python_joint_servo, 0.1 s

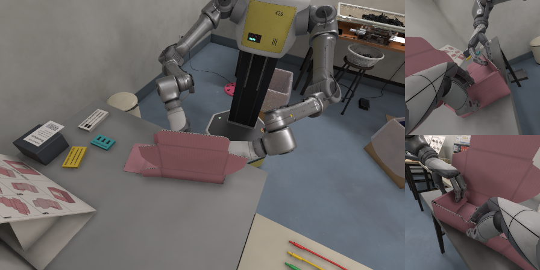R joints 42 36 -31 90 62 -60 23, 739 -143 847, -10 40 -91, 92 38 7, 7, tips 17 44 134, 25 70 135, 7 63 135, -12 60 131. L joints 60 22 -39 60 90 -55 -46, 791 2 846, 9 -31 -95, -28 90 -32, 32, tips 15 -29 133, 25 -76 135, 7 -77 135, -11 -77 131. Torso joints 672. Base. Camera 1254 47 1484, -65 -19 -74, -34 94 6
right.servo_j([0.740, 0.625, -0.547, 1.569, 1.076, -1.053, 0.396])
right.gripper.move(0.007)
right.move_thumb(0.017, 0.044, 0.134)
right.move_index(0.025, 0.070, 0.135)
right.move_middle(0.007, 0.063, 0.135)
right.move_ring(-0.012, 0.060, 0.131)
left.servo_j([1.055, 0.391, -0.686, 1.052, 1.573, -0.967, -0.808])
left.gripper.move(0.032)
left.move_thumb(0.015, -0.029, 0.133)
left.move_index(0.025, -0.076, 0.135)
left.move_middle(0.007, -0.077, 0.135)
left.move_ring(-0.011, -0.077, 0.131)
torso.move(0.672)
base.move(0.000, 0.000, 0.000)

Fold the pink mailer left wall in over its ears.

right.servo_j([0.763, 0.617, -0.557, 1.532, 1.095, -1.077, 0.393])
right.gripper.move(0.000)
right.move_thumb(0.018, 0.056, 0.129)
right.move_index(0.024, 0.062, 0.133)
right.move_middle(0.007, 0.059, 0.134)
right.move_ring(-0.012, 0.059, 0.131)
left.servo_j([1.113, 0.375, -0.759, 1.015, 1.505, -1.018, -0.727])
left.gripper.move(0.026)
left.move_thumb(0.015, -0.033, 0.133)
left.move_index(0.025, -0.074, 0.135)
left.move_middle(0.007, -0.075, 0.135)
left.move_ring(-0.011, -0.075, 0.131)
